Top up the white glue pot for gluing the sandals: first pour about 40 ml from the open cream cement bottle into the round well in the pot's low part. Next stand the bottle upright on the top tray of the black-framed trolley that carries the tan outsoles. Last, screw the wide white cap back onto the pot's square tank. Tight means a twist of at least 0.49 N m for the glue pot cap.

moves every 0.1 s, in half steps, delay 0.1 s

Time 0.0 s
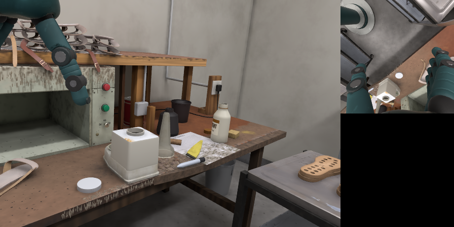C514 R453514333500600500400500501126t500424645i535574647m512574647r488574647l465574647

hold
R506502510500506502500
R517506527500512504500
R533512550502524508500t500502501i500499500m500499500r500499500l500499500
R546516570502534510500t500505502i500498501m500498501r500498501l500498501
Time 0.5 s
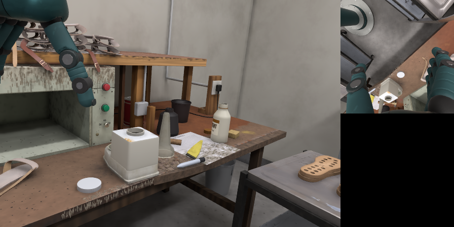C514 R457516338497600501401497510126t500424645i535573647m512573647r488573647l465573647

R554520585503542514500t500501500i500499500m500499500r500499500l500499500
R563522599503548516500t500506502i500498501m500498501r500498501l500498501
R567524605503552516500t500499498i500500499m500500499r500500499l500500499
R569524605505552516500t500502501i500499500m500499500r500499500l500499500
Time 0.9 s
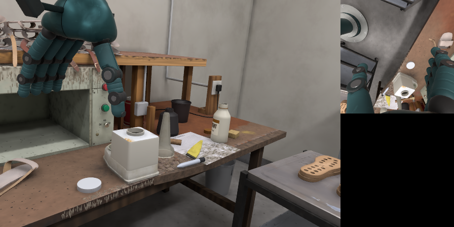C514 R469520357488599504410487541125t500429646i535572647m512572647r488572647l465572647

R567524603505550518500t500509503i500497501m500497501r500497501l500497501
R567524605503550518500t500500499i500498500m500498500r500498500l500498500
R567524605503550518500t500501500i500499500m500499500r500499500l500499500
R565524603503550518500t500509502i500496501m500496501r500496501l500496501
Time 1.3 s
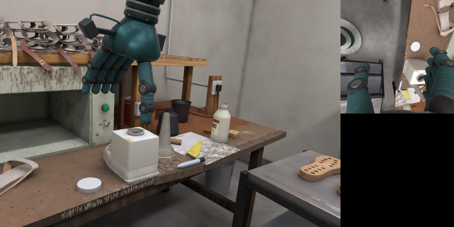C514 R482525378479597512432476569120t500431646i535569647m512569647r488569647l465569647

R567526603503550518500t500498498i500499499m500499499r500499499l500499499
R567526605503550518500t500501500i500499500m500499500r500499500l500499500
R567526605503550518500t500508502i500497501m500497501r500497501l500497501
R565526605505550520500t500498498i500499499m500499499r500499499l500499499
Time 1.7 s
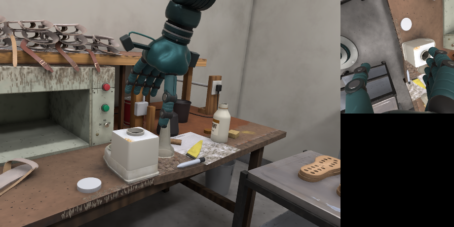C514 R495530400472593522464469588116t500433647i535567648m512567648r488567648l465567648

R567526603505550520500t500499500i500500499m500500499r500500499l500500499
R567526603503550520500t500508501i500497500m500497500r500497500l500497500
R567526603503548522500t500498498i500500499m500500499r500500499l500500499
R565526601505546522500t500501499i500499500m500499500r500499500l500499500
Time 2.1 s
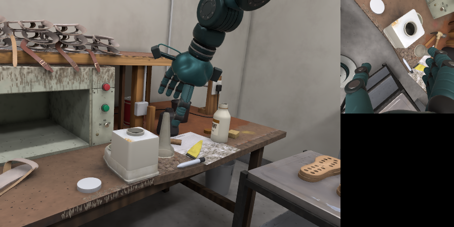C514 R509535421469589534501464593109t500437647i535565647m512565647r488565647l465565647

R567526603505548522500t500507501i500496501m500496501r500496501l500496501
R567526603505548522500t500498498i500499500m500499500r500499500l500499500
R567526603505546524500t500500499
R565528603505546524500t500506500i500497500m500497500r500497500l500497500
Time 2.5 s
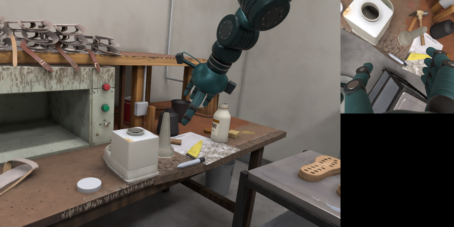C514 R522541442469583547537465586108t500437646i535563647m512563647r488563647l465563647

R567528603505546524500t500498498i500499499m500499499r500499499l500499499
R565528603507546524500t500502500i500499500m500499500r500499500l500499500
R567528603507544526500t500508500i500497500m500497500r500497500l500497500
R565528601509544526500t500499499i500499500m500499500r500499500l500499500
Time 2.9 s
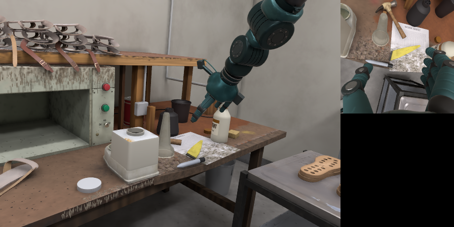C514 R536546463472576559567472568103t500440646i535561647m512561647r488561647l465561647

R567528601509544526500t500503500i500498500m500498500r500498500l500498500
R565528599509542526500t500496499
R567528601509542526500t500499500
R565530601511542527500t500505500i500498500m500498500r500498500l500498500
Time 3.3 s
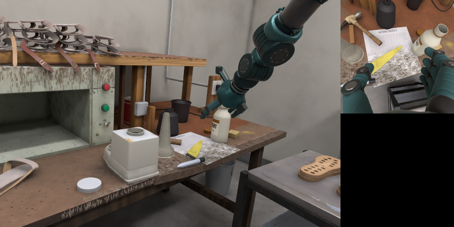C514 R550552485478568571589483543101t500440645i535560647m512560647r488560647l465560647

R561528595511538525500t500499500i500501500m500501500r500501500l500501500
R556528587511534523500t500504500i500498500m500498500r500498500l500498500
R546520570509528518500t500498499i500499500m500499500r500499500l500499500
R535516552507522514500t500502500i500499500m500499500r500499500l500499500
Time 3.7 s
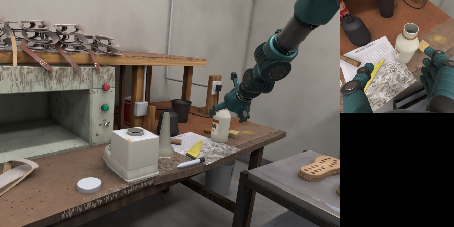C514 R561557502486560579598497520098t500442645i535558647m512558647r488558647l465558647

R520508531506512508500t500507500i500497500m500497500r500497500l500497500
Rt500498500i500499500m500499500r500499500l500499500
R500502502502502500500t500497499
Ri500501500m500501500r500501500l500501500
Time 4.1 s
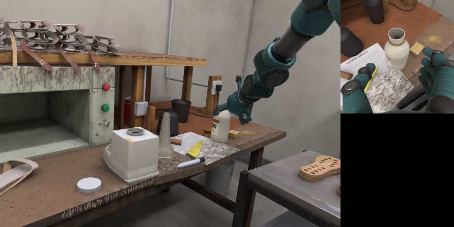C514 R564558506488557581599500514096t500443645i535557647m512557647r488557647l465557647

hold
R500502502t500499500
R499512510
R499526524t500501500i500499500m500499500r500499500l500499500
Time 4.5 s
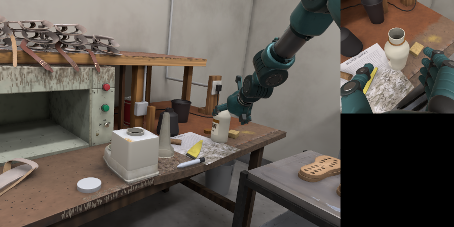C514 R564559507489557581599500514099t500440645i535558647m512558647r488558647l465558647

R498540540t500504500
R497546552t500509501i500498500m500498500r500498500l500498500
R493546556t500502500i500498500m500498500r500498500l500498500
R493542554t500505500
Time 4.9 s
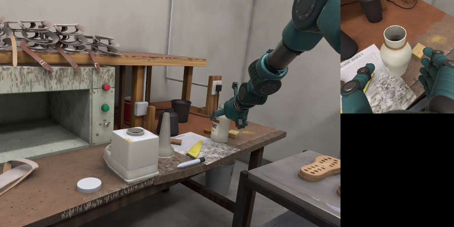C514 R563568517489557581599500514093t500445645i535556647m512556647r488556647l465556647

R492534544t500498500
R494524534t500501500i500499500m500499500r500499500l500499500
R495518526t500507500i500496500m500496500r500496500l500496500
R497516522t500499500i500499500m500499500r500499500l500499500
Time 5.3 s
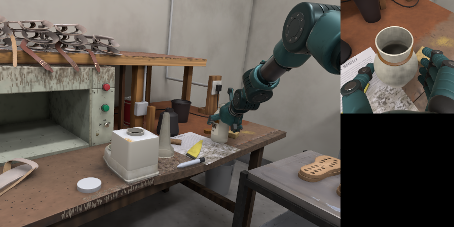C514 R562573524489557581599500514090t500446645i535555647m512555647r488555647l465555647

R499510512t500506500i500497500m500497500r500497500l500497500
Rt500496500i500501500m500501500r500501500l500501500
Ri500500499m500500499r500500499l500500499
Rt500500499i500497500m500497500r500497500l500497500
Rt500504499i500495500m500495500r500495500l500495500
Ri500494500m500494500r500494500l500494500
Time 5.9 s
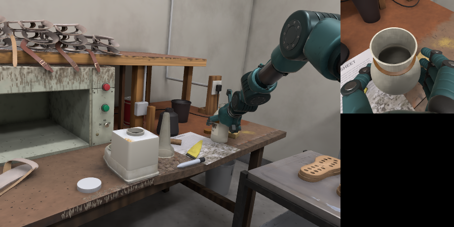C514 R562575526489557581599500514086t500447645i535551646m512551646r488551647l465551647

Ri500495500m500495500r500495500l500495500
Rt500502500i500495500m500495500r500495500l500495500
Rt500502500i500495500m500495500r500495500l500495500
Rt500503500i500495500m500495500r500495500l500495500
Rt500504500i500495500m500495500r500495500l500495500
Rt500505500i500495500m500495500r500495500l500495500
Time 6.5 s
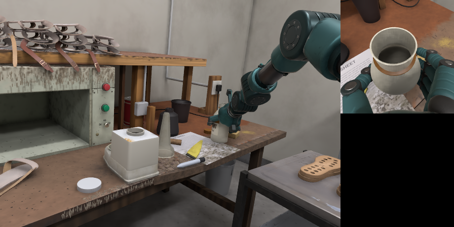C514 R562575526489557581599500514073t500451644i535542646m512542646r488542646l465542646

Ri500495500m500495500r500495500l500495500
Rt500504500i500495500m500495500r500495500l500495500
Rt500500501i500495500m500495500r500499500l500500501
Ri500495500m500495500l500501500
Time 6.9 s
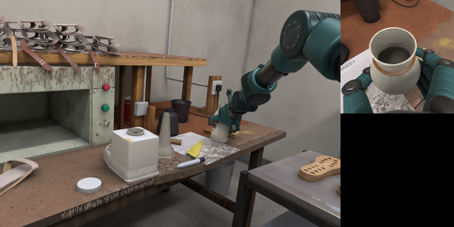C514 R562575526489557581599500514067t500453644i535537646m512537646r488539647l465540647

Ri500495500m500495500r500501500
Ri500495500m500499500
Ri500495500m500501500
Rt500500499i500495500
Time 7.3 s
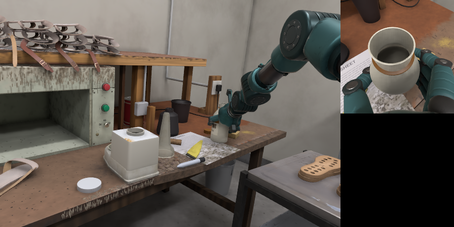C514 R562575526489557581599500514067t500452645i535531647m512535647r488540647l465540647

Ri500495500
Ri500495500
Ri500495500
Ri500495500
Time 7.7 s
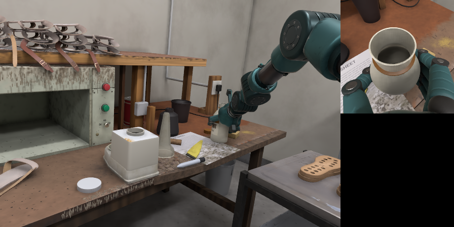C514 R562575526489557581599500514068t500452644i535526647m512536647r488540647l465541647

Rt500507500i500498500m500498500r500498500l500498500
Rt500520498i500495498m500493499r500493499l500493499
Rt500532495i500490497m500488498r500488499l500488499
Rt500532493i500488496m500488497r500487498l500487498
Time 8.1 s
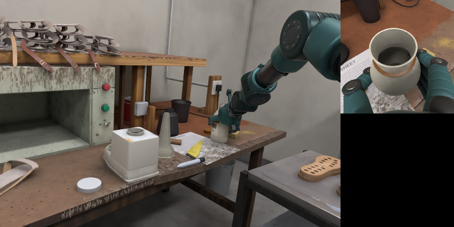C514 R562575526489557581599500514062t500456644i535524646m512534646r488539646l465539646

Rt500532493i500486496m500485497r500484498l500484498
hold
Ri500487497r500483498
Ri500488497
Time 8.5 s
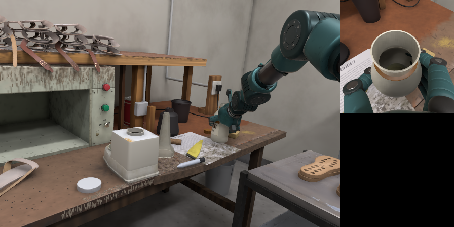C514 R562574526489557581599500514061t500457644i535523646m512534646r488539646l465539646

hold
R500498502
R498484502498500498500
R494466504496500494500
R492438502498498496500
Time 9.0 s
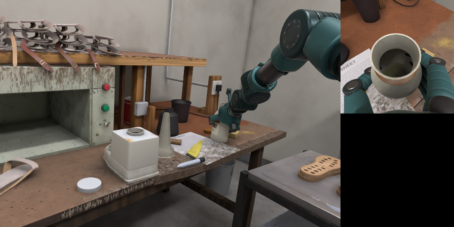C514 R561572526490559580599498514061t500457644i535521646m512533646r488539646l465539647

R492418500502496498500
R488398497506494500500i500491498
R474390495510490499500
R462386492514484499500
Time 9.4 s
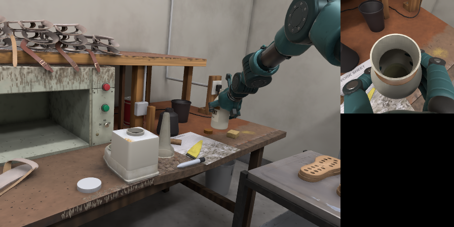C514 R558553526487556582598497518061t500457644i535521646m512533646r488539646l465539647

R451394488518480497500
R439400485524476495500
R429410484528472493500
R423424482528470493500
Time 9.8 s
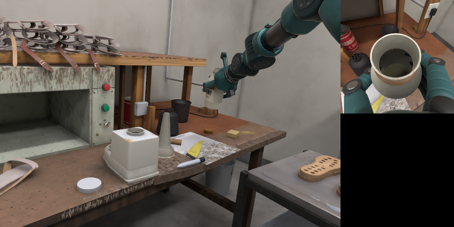C514 R546532523475544586594489533061t500457644i535521646m512533646r488539646l465539647

R421436480528470491500
R421446480529470489500
R423454480529470487500
R425464478529470487500
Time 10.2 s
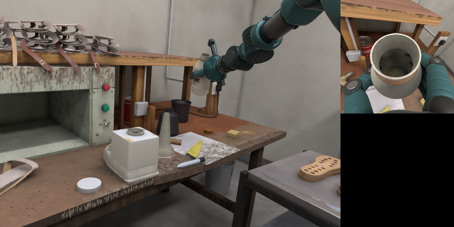C514 R530521519460529587584474548061t500457644i535521646m512533646r488539646l465539647

R423470474529468485500
R424484470527470483500
R424492468525470481500
R426504468523470479500
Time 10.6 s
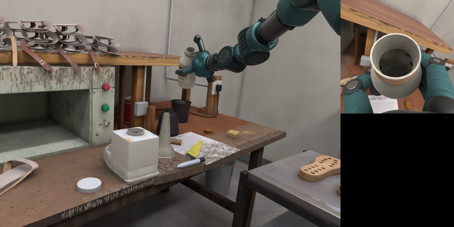C514 R514516513445518581568454557061t500457644i535521646m512533646r488539646l465539647

R428512466523470477500
R430520461523472475500
R430524459523472475500
R432534457521472473500
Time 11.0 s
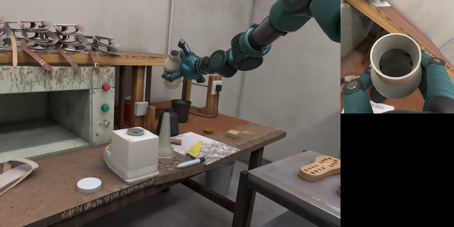C514 R499520505433517572547435559061t500457644i535521646m512533646r488539646l465539647

R434540457519474471500
R434546455518474469500
R434552453518476469500
R435560451516476467500
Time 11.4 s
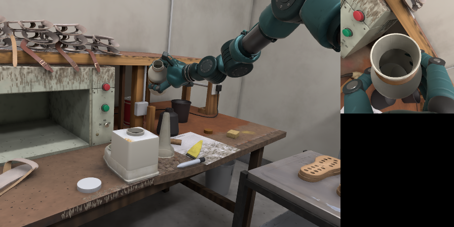C514 R486529496425523562521420556061t500457644i535521646m512533646r488539646l465539647

R433562449516478467500
R437568449516478465500
R439572449514480465500
R443574449514482465500
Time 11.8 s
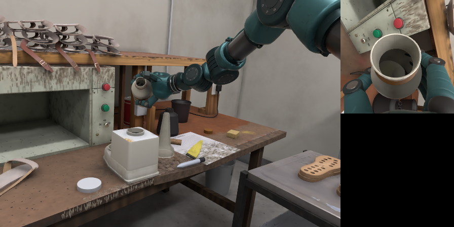C514 R472543485423535553493412547061t500457644i535521646m512533646r488539646l465539647

R448566455512484469500
R460552464509488476500
R473538475505492484500
R487520487504496492500
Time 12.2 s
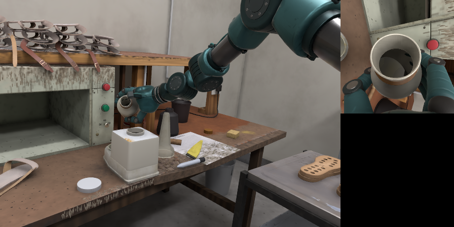C514 R464555478425545549473412539061t500457644i535521646m512533646r488539646l465539647

hold
hold
hold
hold
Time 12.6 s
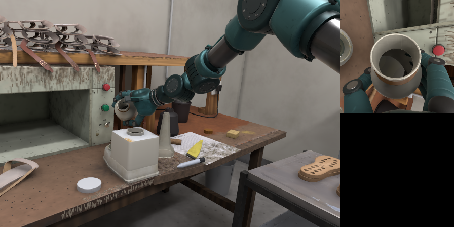C514 R463556477425545549472412538061t500457644i535521646m512533646r488539646l465539647

hold
R498502502506500500500
R498504502512500501500
R496504502518498501500
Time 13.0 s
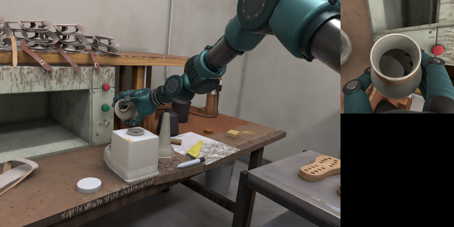C514 R463556477425543551472410535061t500457644i535521646m512533646r488539646l465539647

R496496504522498503500
R494494504524498505500
R496494502524498505500
R496494502522498503500
